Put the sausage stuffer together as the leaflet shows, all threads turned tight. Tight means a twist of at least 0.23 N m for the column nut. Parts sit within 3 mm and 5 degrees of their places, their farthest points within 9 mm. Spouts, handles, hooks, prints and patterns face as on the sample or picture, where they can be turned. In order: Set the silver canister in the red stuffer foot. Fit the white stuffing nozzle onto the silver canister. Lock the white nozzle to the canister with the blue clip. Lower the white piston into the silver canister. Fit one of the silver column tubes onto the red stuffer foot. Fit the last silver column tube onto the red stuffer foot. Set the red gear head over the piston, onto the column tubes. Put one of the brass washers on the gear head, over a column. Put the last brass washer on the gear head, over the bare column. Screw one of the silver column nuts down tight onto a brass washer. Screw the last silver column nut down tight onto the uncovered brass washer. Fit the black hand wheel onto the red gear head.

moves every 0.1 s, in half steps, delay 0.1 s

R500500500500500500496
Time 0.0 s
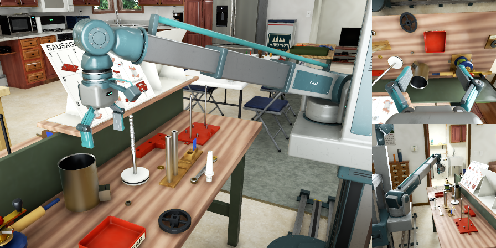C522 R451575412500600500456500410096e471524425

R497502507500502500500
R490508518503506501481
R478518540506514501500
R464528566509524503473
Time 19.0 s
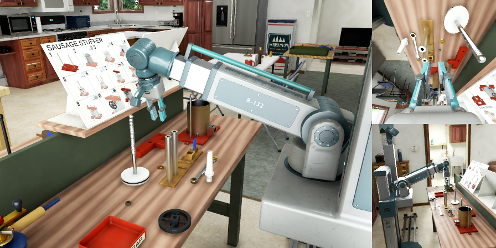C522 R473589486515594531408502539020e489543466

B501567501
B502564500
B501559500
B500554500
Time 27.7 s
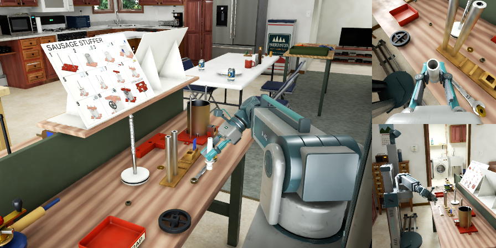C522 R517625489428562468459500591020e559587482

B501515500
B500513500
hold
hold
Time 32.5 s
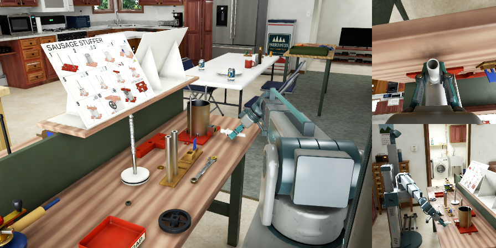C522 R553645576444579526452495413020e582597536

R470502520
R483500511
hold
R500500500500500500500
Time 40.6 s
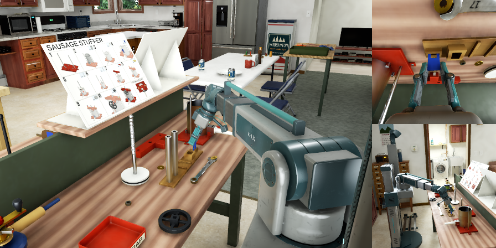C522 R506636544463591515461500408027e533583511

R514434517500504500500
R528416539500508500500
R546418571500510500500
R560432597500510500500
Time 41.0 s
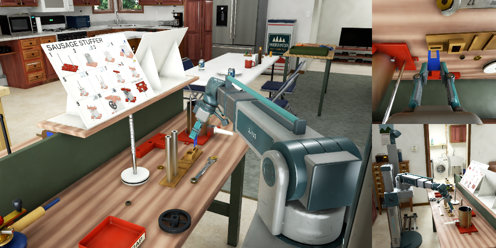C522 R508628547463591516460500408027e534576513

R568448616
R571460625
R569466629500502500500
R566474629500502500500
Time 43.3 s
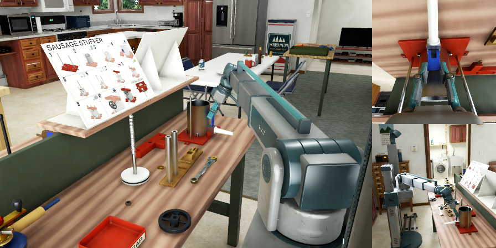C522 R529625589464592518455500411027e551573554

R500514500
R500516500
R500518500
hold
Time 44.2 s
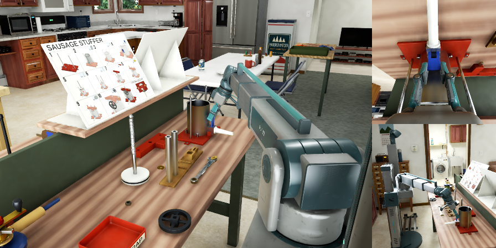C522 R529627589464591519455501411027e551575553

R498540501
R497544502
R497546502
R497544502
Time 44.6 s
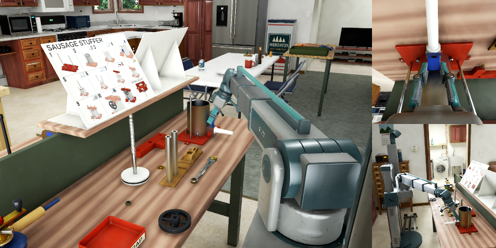C522 R529631589464591519455501411027e551578554

R497534502
R497524502
hold
hold
R497510502
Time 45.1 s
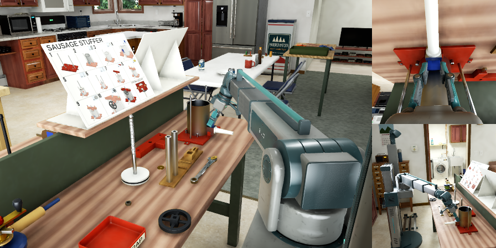C522 R529634589464591519455501411027e551581554

R497504502498500501515
R497502502
hold
hold
hold
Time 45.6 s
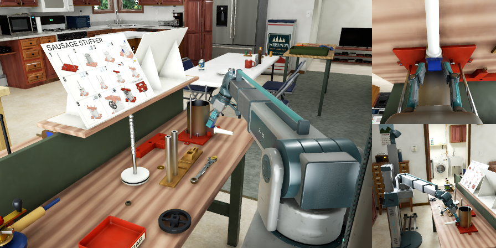C522 R529634589464591518455500411042e550582554

hold
R508484497
R513466491
R515436476501496497500
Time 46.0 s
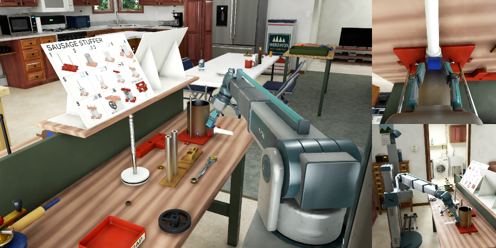C522 R529633589464591518455500411042e551581554

R508416457503492493500
R489408431505482490500
R466412410505474485500
R445418397505468482500
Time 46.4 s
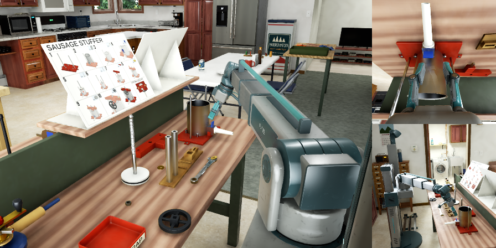C522 R530620582466592518460503408042e551571549

R435422392505466482500
R428428392504466483500
R423432395502468484500
R417434397502470484500
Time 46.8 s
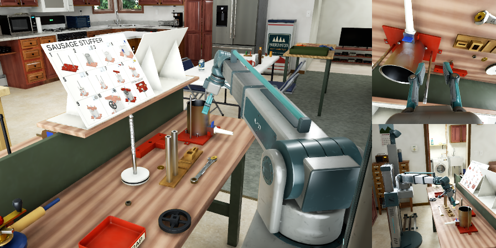C522 R519608565472595514478508403042e540558534

R413438399502470484497
R410440398500470486500
R407442400500470486500
R405444402500470488500
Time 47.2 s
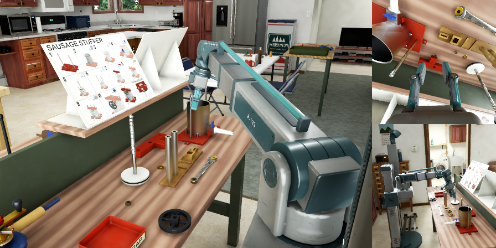C522 R505597548479597511496511401039e525548520

R404444403500470488500
R403444401500472488500
R403444401499472487500
R403446401499472487500
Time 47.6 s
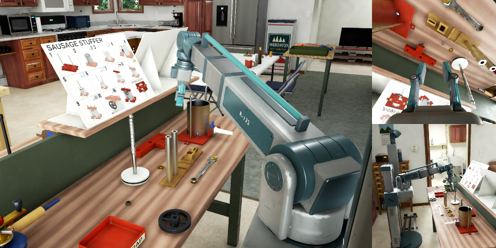C522 R489588532484598508513511401039e510540507

R403446401497470488500
R401448402498470489500
R401450402497468488500
R400456400497468488500
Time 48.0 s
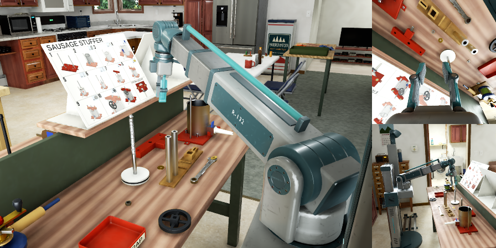C522 R474579516490599506529508405039e493532494

R400464400494466487500
R402488404494464487500
R410514413492464488500
R437536439495472492500
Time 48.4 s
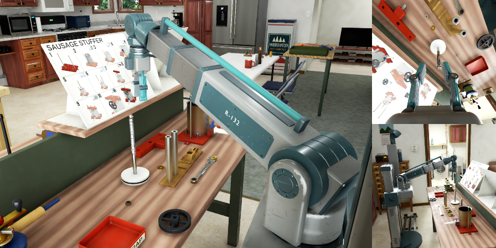C522 R457575501497600502548503412039e476526483

R466544465
R489536486
R498520497
hold
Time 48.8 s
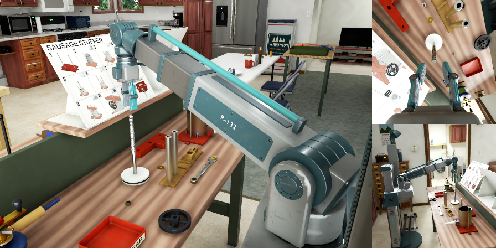C522 R451581494500600500556500417039e467531477

hold
hold
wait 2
R500516500
R500534500
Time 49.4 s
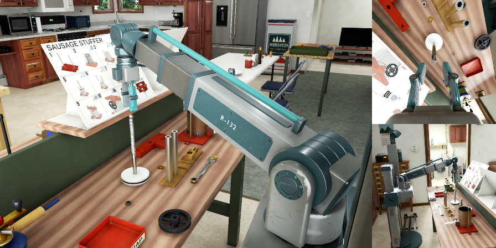C522 R451581494500600500556500417039e467532477

R500560500
R500576500
R500586500
R500588500
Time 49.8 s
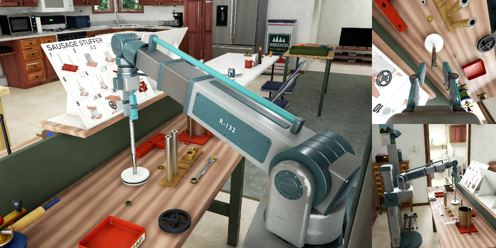C522 R451591495500600500556500417039e468539477

R500586500
R500580500
R500566500
R500548500
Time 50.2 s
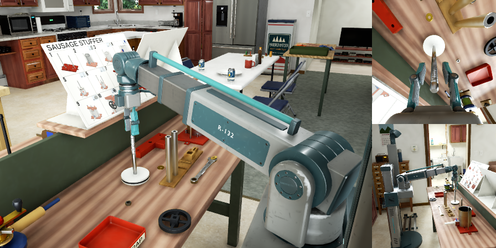C522 R451604495500600500556500417039e468551477

R500526500
R500512500
hold
hold
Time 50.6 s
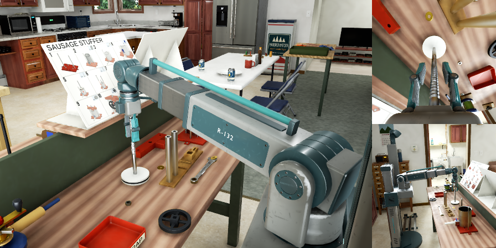C522 R451609495500600500556500417039e468556477

R502500499500500500468
hold
hold
R500500500
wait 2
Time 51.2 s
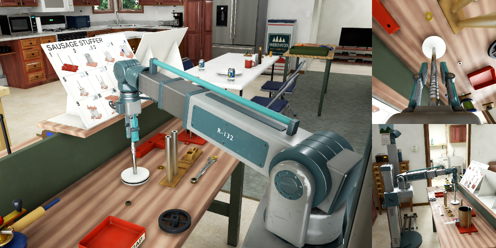C522 R451609494500600500556500417022e468556476

hold
hold
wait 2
R500484500
R501464502
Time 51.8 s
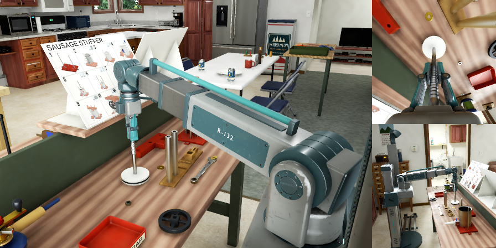C522 R451609494500600500556500417013e468556476

R508430516500498500500
R519402533
R531382559503496501500
R539382575503494501500
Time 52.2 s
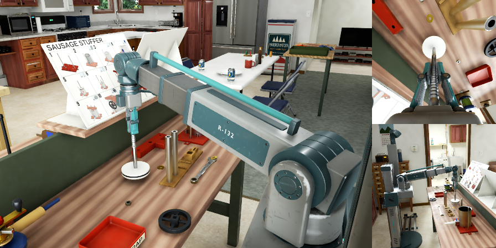C522 R452601496500600500556500417013e469549478

R545384585503492501500
R549388587501492502500
R552392592501492502500
R555396596501492502500
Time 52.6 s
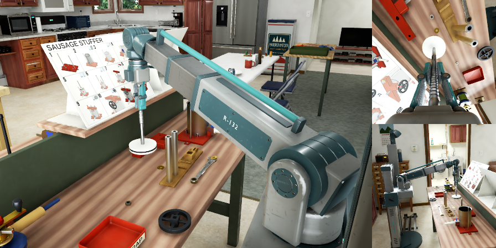C522 R459583509500600500559500420013e474533490

R559402598
R561408601503494501500
R566416605
R568422609502496503500
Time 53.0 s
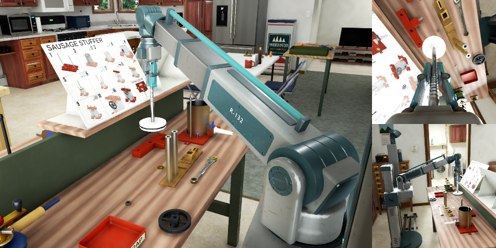C522 R468567525499600500563501422013e481519505

R570430612502496503500
R573436613
R575440616503496501500
R577446615501496502500
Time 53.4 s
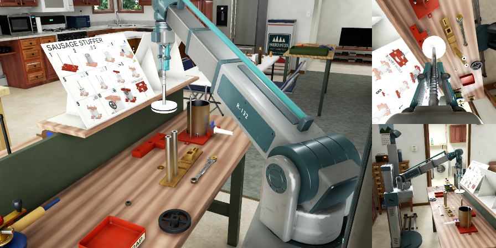C522 R479556543497600501564503423013e491509521

R579452618
R580456617501498502500
R582460619501498502500
R580464620501496502500
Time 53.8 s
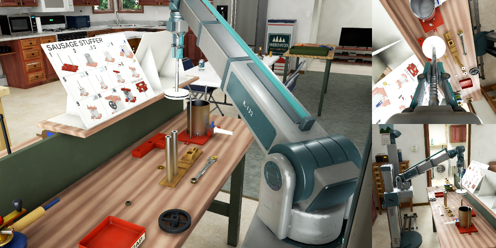C522 R492549562496600501566503425013e502502539

R578474621501494502500
R578488621502494499500
R570520612501492497500
R560552600500488496500
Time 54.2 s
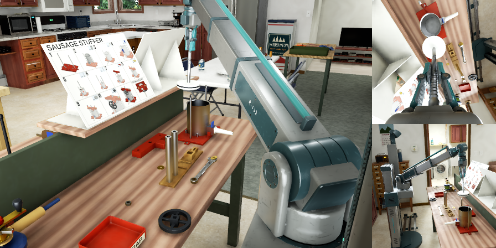C522 R505545581496600502568504427013e513498558

R542586575498486494500
R528602554498486494500
R514594529497490495500
R507572510
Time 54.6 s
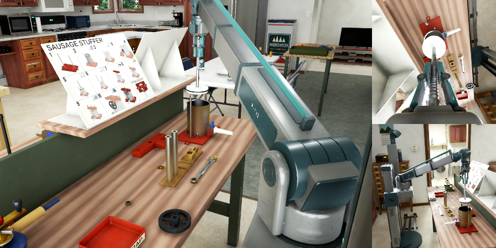C522 R513556596499600501573502431013e518508572

R503540501
hold
hold
hold
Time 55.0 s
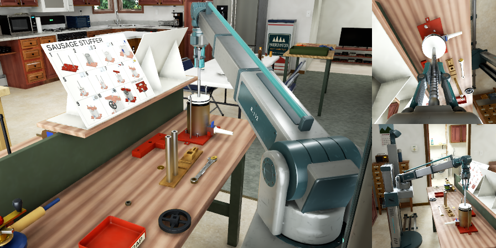C522 R514567597500600500574500433013e519517574

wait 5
R499492498
hold
hold
R501500497
R500506496
